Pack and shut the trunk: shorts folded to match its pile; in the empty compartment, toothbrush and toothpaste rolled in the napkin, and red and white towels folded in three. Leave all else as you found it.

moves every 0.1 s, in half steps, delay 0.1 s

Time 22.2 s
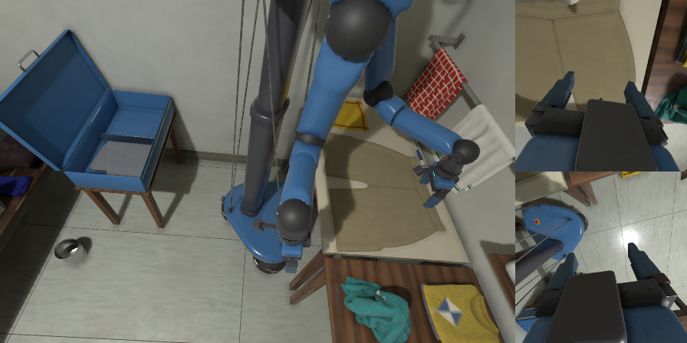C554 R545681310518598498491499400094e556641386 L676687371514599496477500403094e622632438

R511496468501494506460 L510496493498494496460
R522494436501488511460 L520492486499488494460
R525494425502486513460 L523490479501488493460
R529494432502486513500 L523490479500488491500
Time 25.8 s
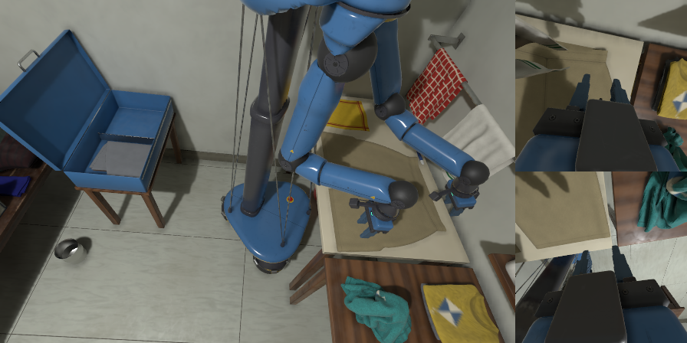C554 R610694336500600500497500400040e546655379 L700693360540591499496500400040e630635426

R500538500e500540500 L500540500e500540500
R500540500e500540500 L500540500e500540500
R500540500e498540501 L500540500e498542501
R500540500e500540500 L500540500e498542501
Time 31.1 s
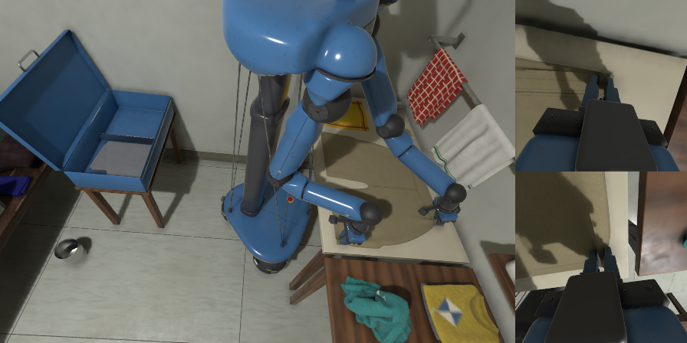C554 R609732340501600500496500400014e541683381 L718730366541591498496500400016e642657424

R499504498501500502497 L501506502500500500497
hold
R498506501498500501497 L501506502500500500497
hold
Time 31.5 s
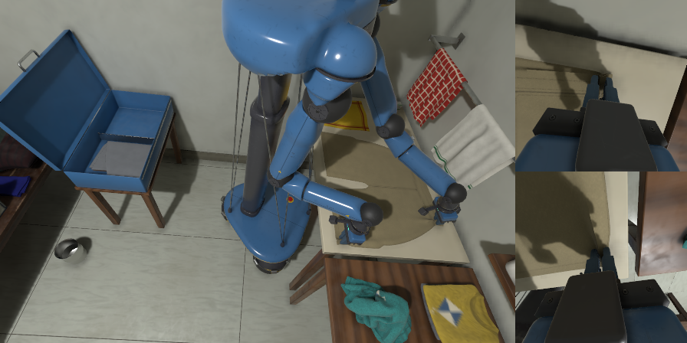C554 R609732340500600500496500400007e541683381 L718730366541591498496499400012e642656424

L501506502500500500497
hold
hold
L500506500502498499495
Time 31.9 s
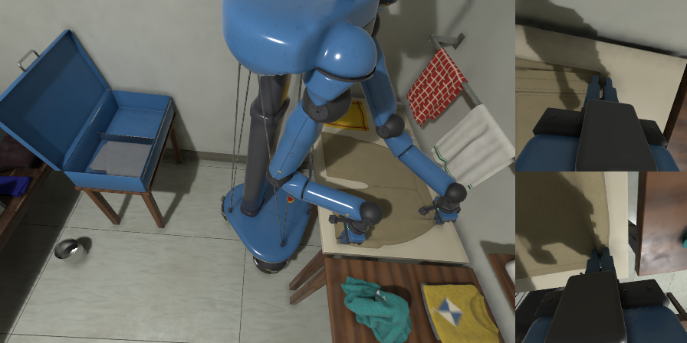C554 R609732340501600499496499400007e541683381 L718730366541591498496499400011e642657424

L500506500502498499495
L499508503501500502500
hold
hold
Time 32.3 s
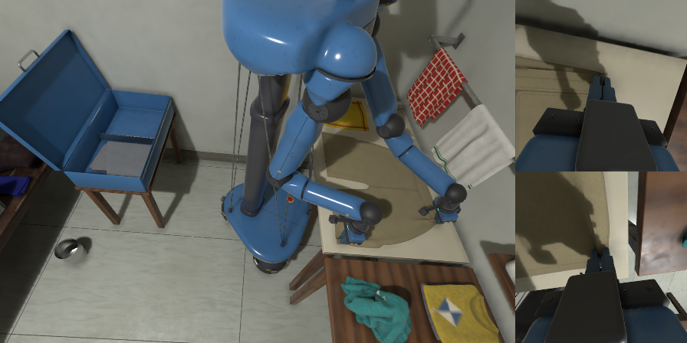C554 R609732340501600499496499400007e541683381 L718730366541591498496500400006e642656424

R498502501 L499506503500500500500
R499492512502500499500 L496504506500500496500
R500480522 L495500512501500493500
R502472526499500498500 L495496516501500493500
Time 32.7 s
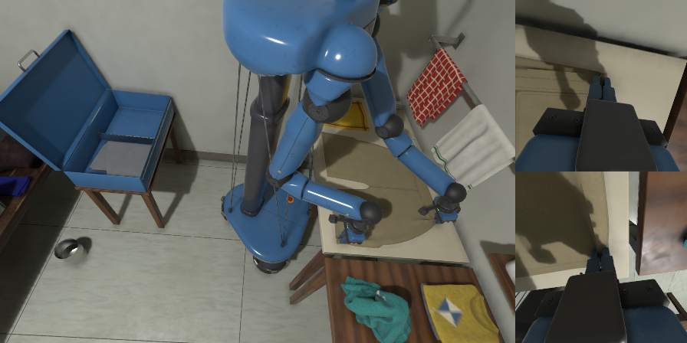C554 R609731341501600500496500400007e540683381 L718730366542591498496499400006e641658425

R503470528 L493494517500500491500
R501470529501500497500 L494492514500500491500
R501472529500500496500 L494492514500500491500
R501476533500500496500 L496494513500500491500
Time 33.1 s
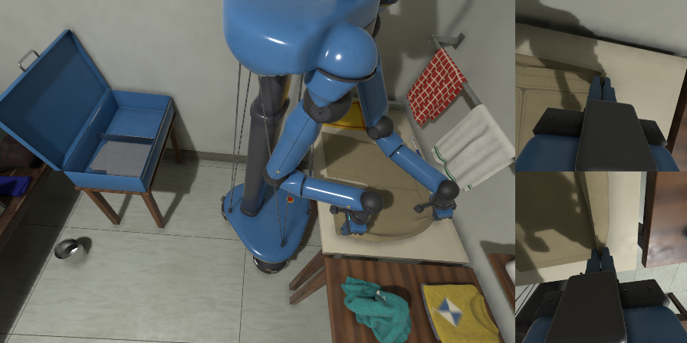C554 R609724348503600499496500400007e536683381 L717728369548587498496500400006e635665430

R502480539 L496498515
R502482544500500496500 L498498514500500496500
R501482547502500495500 L498500514500500496500
R500482545502500495500 L498498514500500496500
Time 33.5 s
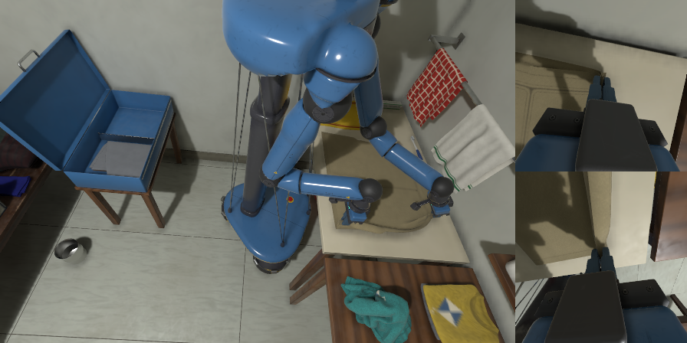C554 R610720356506600499496499400007e533682380 L716728372552585498496500400006e633668433

R502482544500500496500 L496498515500500496500
R502482544500500496500 L498498514500500496500
R500482545502500495500 L498500514500500496500
R500482545 L498500514500500496500
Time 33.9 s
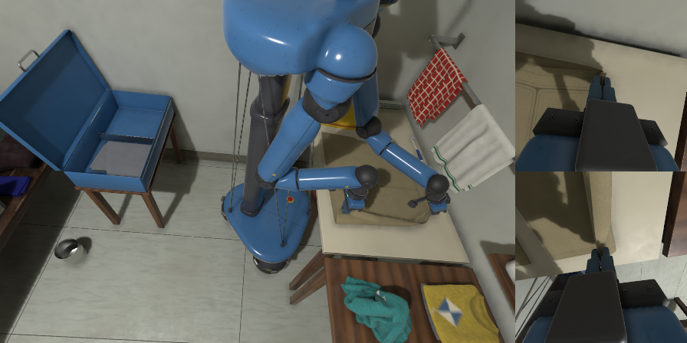C554 R610715367510599499496499400007e528681376 L715727376555583497496500400006e629671437

R503482546500500496500 L498498514500500496500
R503482546500500496500 L498500514500500496500
R500484540501498497500 L497498513500500496500
R501490524501500497500 L497500508
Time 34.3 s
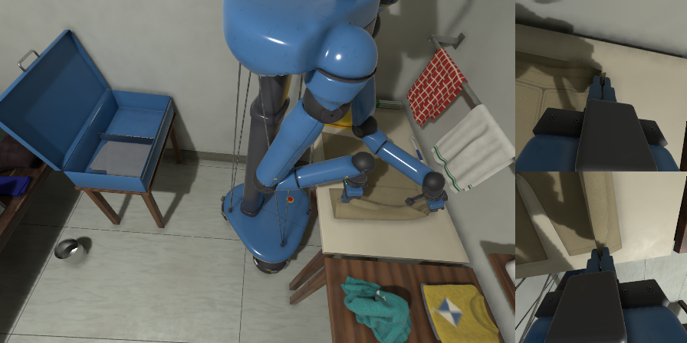C554 R610712376513599499496499400007e528681372 L715727378558582497496499400006e628673439

R500496509 L499500503
hold
hold
hold
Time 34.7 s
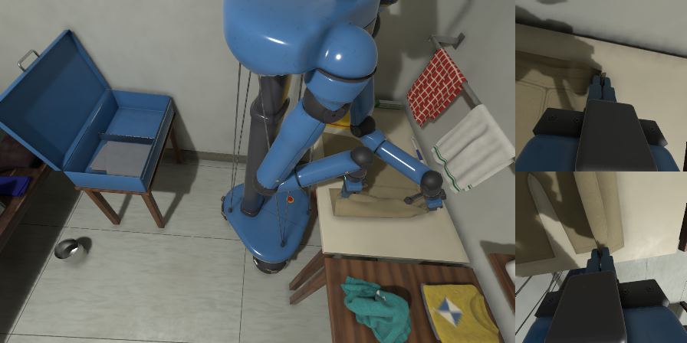C554 R610711379514599499496499400007e528681371 L715727379558581497496500400006e627673440

R500494500e498494501 L500492500e499494498
R500480500e498480501 L500478500e499480498
R500464500e500466500 L500464500e500466500
R500452500e503460501 L500452500e500460500
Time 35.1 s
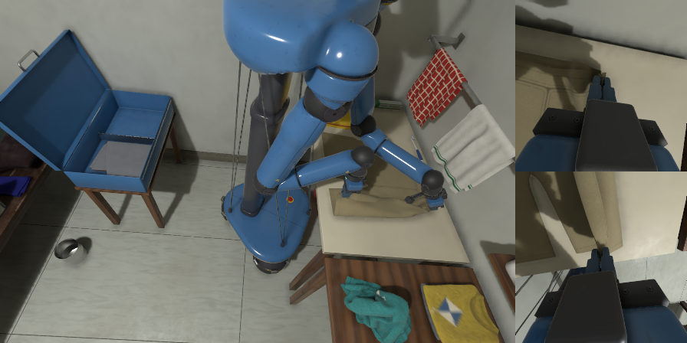C554 R610708379514599499496500400007e528679371 L715725379558581497496500400006e627672440

R498448501e505460502 L500448500e498460501
R498454501e501460502 L500454500e498460501
R500462500e498460501 L500462500e500460500
R500462500e500460500 L500462500e500460500
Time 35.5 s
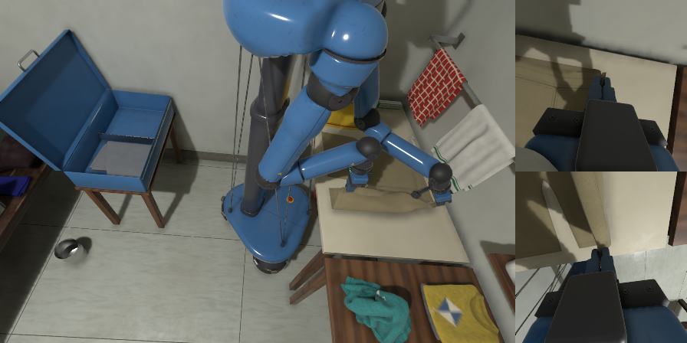C554 R610697379514599499496500400007e529668371 L715713379558581497496500400006e627660440

R500462500e498460501 L500460500e500460500
R500464500e498460501 L500464500e500460500
R498474501e494460501 L500476500e499462498
L500488500
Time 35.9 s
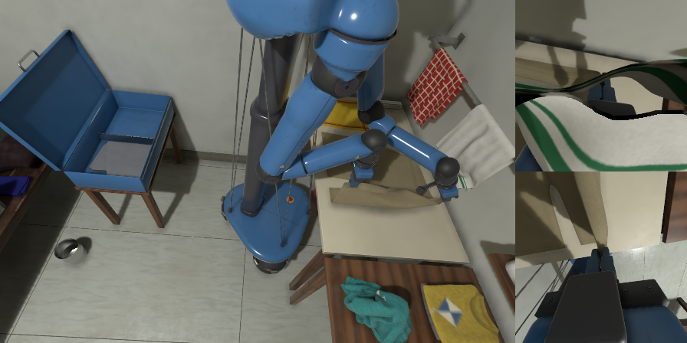C554 R610689379514599499496500400007e528659371 L715705379558581497496500400006e627651440

hold
hold
hold
hold
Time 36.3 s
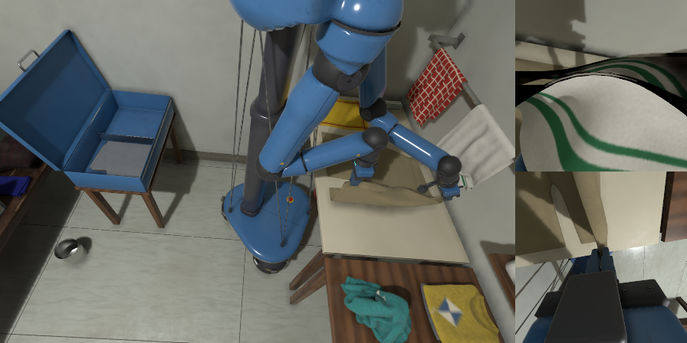C554 R610688379514599499496500400007e528658371 L715705379558581497496500400006e627651440

R500498500
hold
hold
L500500500
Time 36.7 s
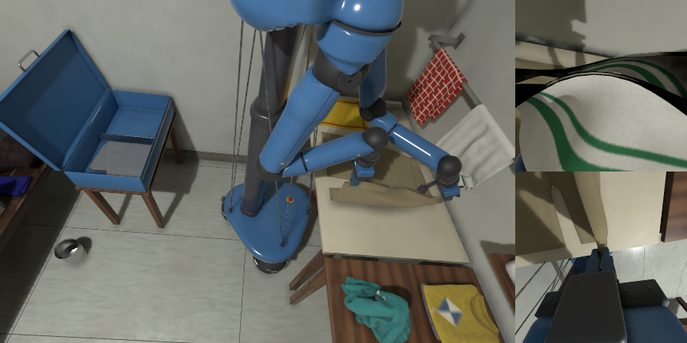C554 R610688379514599499496500400007e528658371 L715705379558581497496500400006e627651440

hold
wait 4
B499501500
B499502500
B498503500
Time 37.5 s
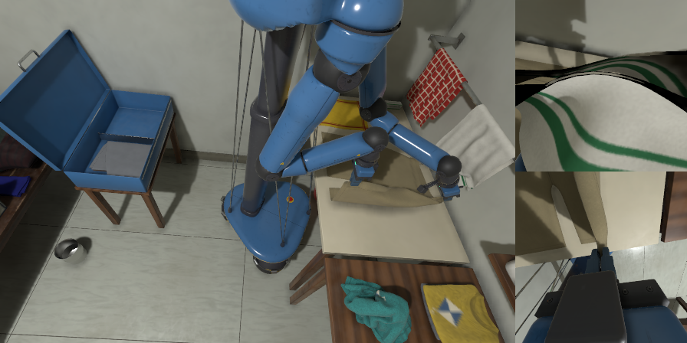C554 R610688380514599499496500400007e528658371 L715705380558581497496500400006e627651440

B498505500
B497506500
B496506500
B496507500
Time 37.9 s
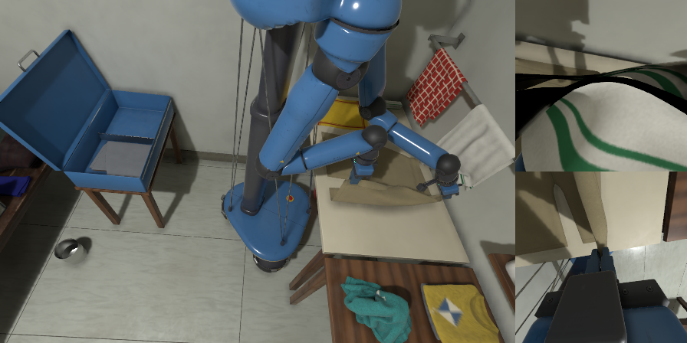C554 R610688382514599499496500400007e528658373 L715705382558581497496500400006e627651442

B496508500
B496508500
B495508500
B495509500
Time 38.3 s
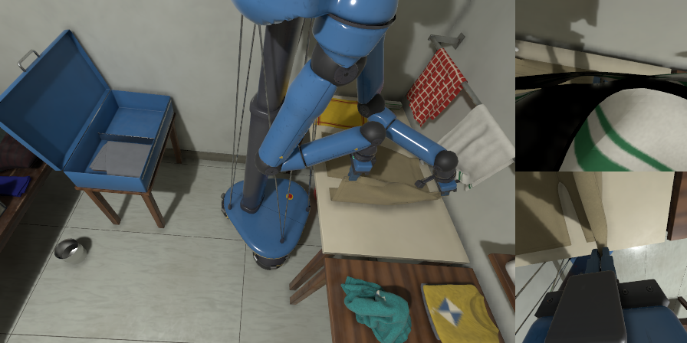C554 R610688385514599499496500400007e527658377 L714705385558581497496500400006e626651446

B495509500
B495509500
B495509500
B496508500
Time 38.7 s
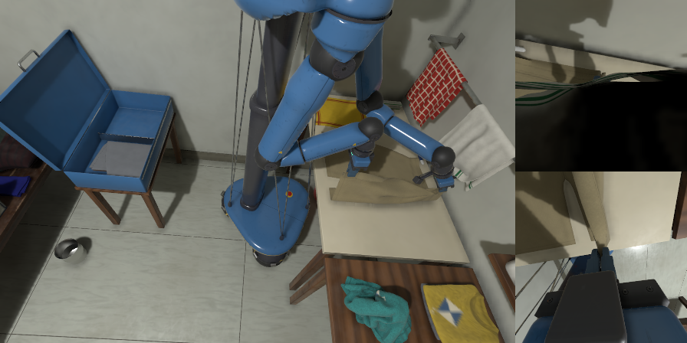C554 R609688390514599499496500400007e527658382 L714705390558581497496500400006e626651451

B496507500
B496507500
B496506500
B497505500
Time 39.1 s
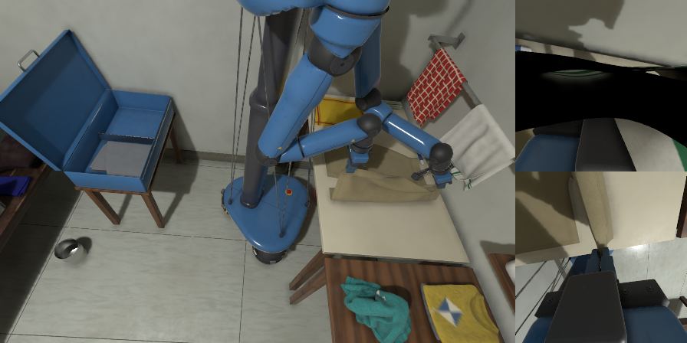C554 R609688394514599499496500400007e527658386 L714705394558581497496500400006e626651455

B498504500
B499503500
B499502500
hold
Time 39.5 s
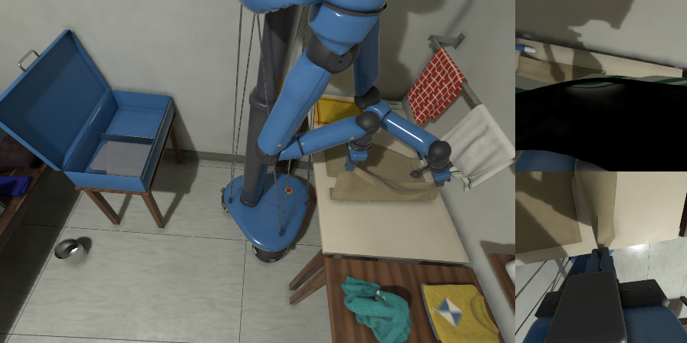C554 R609688396514599499496500400007e527658388 L713705396558581497496500400006e625651457

hold
B499501500
B499502500
B499503500
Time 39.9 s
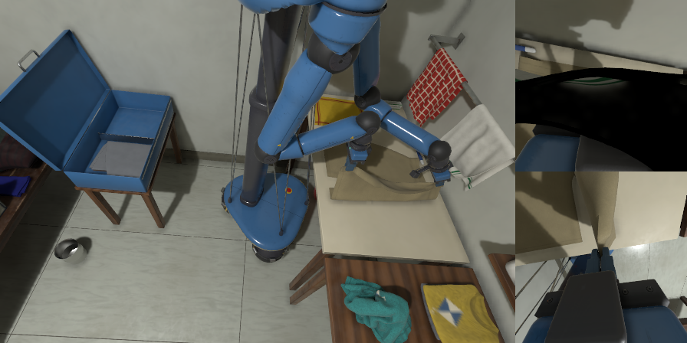C554 R609688397514599499496500400007e526658388 L713705397558581497496500400006e625651457

B498504500
B497505500
B497505500
B497505500
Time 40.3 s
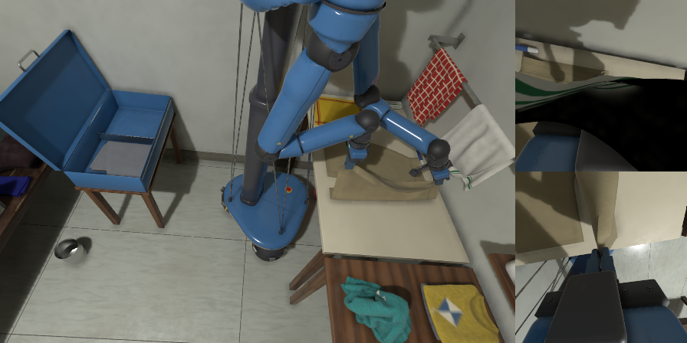C554 R609688399514599499496500400007e526658391 L713705399558581497496500400006e625651460

B497506500
B496507500
B496508500
B496508500
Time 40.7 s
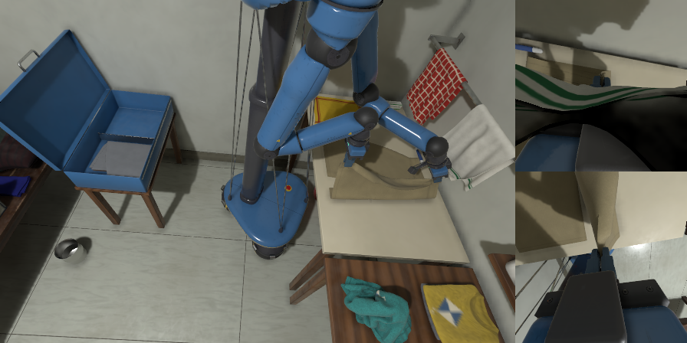C554 R609688402514599499496500400007e526658394 L713705402558581497496500400006e625651463

B496508500
B495508500
B495509500
B495509500
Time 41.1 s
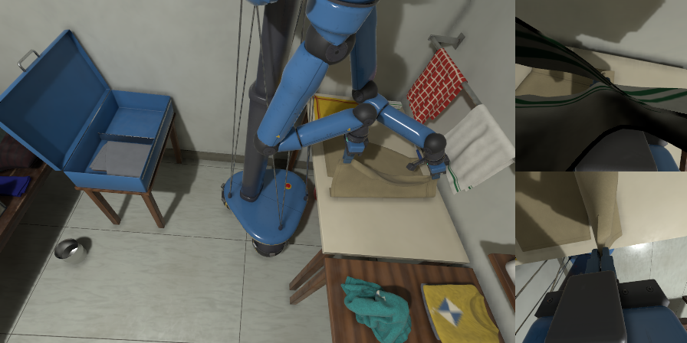C554 R608688406514599499496500400007e526658398 L713705406558581497496500400006e625651467

B495509500
B495509500
B495509500
B495509500
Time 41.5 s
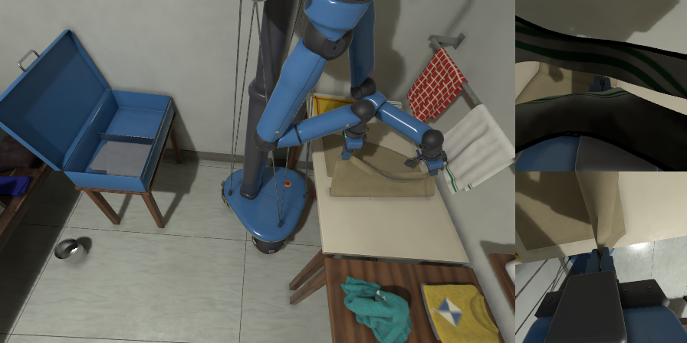C554 R608688411514599499496500400007e525658403 L712705411558581497496500400006e624651472

B495509500
B495509500
B495508500
B496508500
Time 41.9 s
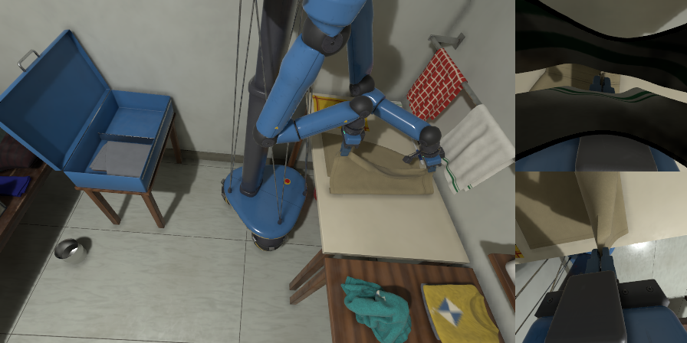C554 R608688415514599499496500400007e525658407 L712705415558581497496500400006e624651476

B496507500
B496507500
B497506500
B497506500
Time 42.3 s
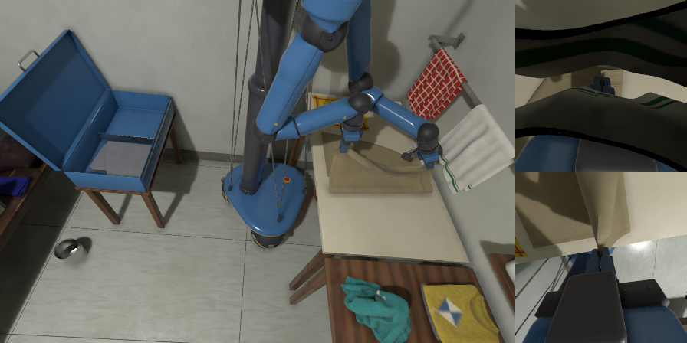C554 R607688419514599499496500400007e525658410 L712705419558581497496500400006e624651479

B497505500
B498504500
B498503500
B498503500
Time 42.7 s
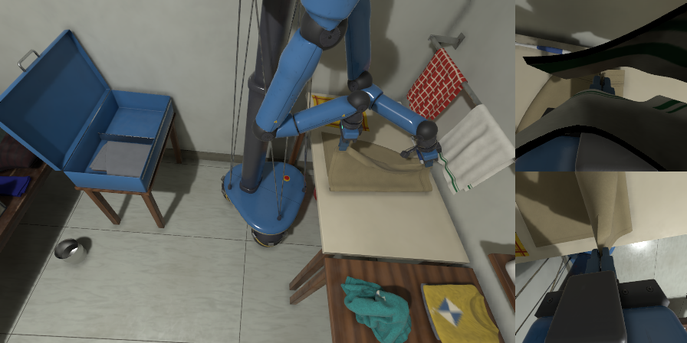C554 R607688422514599499496500400007e525658413 L712705422558581497496500400006e624651482

hold
B500501500
B499502500
B496508500
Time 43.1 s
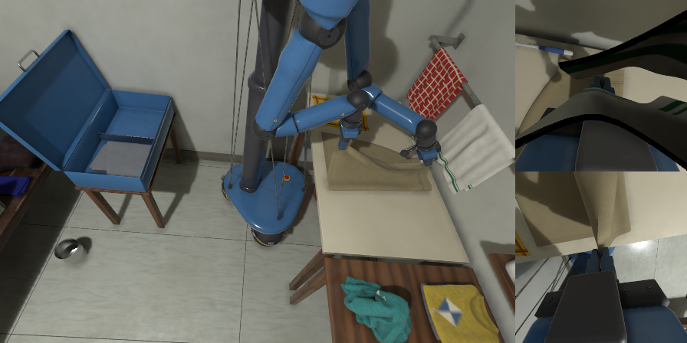C554 R607688422514599499496500400007e525658414 L711705422558581497496500400006e624651483

B493513500
L498498505499500498500 B493513500
L499496507
hold
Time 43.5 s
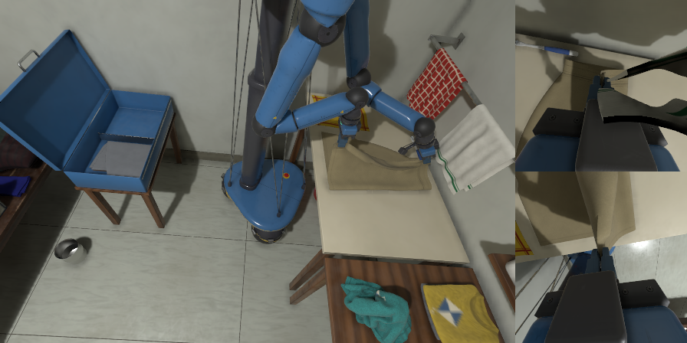C554 R607688428514599499496499400007e524658419 L711705428559581497496499400006e623651488

hold
hold
hold
hold
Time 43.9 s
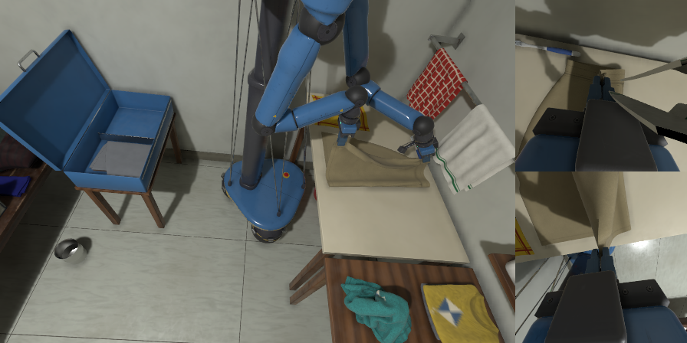C554 R607688427514599499496500400007e524658419 L711705427559581498496500400006e623651488

hold
hold
hold
hold
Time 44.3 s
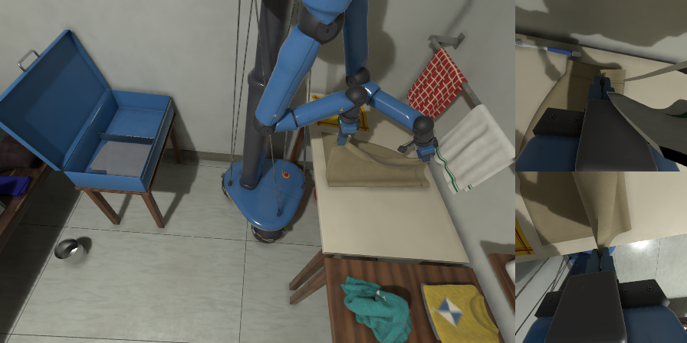C554 R607688428514599499496499400007e524658419 L711705428559581497496499400006e623651488

hold
hold
hold
hold
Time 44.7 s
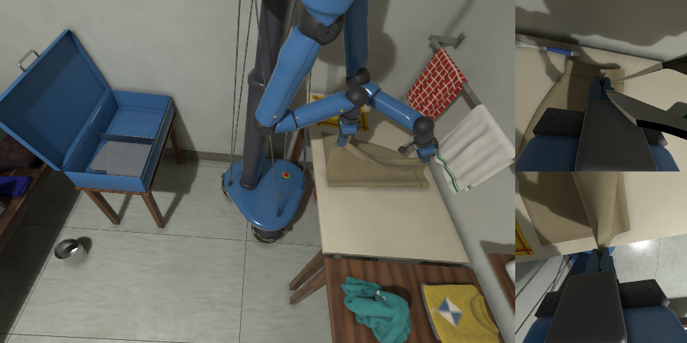C554 R607688427514599499496500400007e524658419 L711705427559581497496500400006e623651488

hold
hold
hold
R502512517503500501500 L503508505501500502500
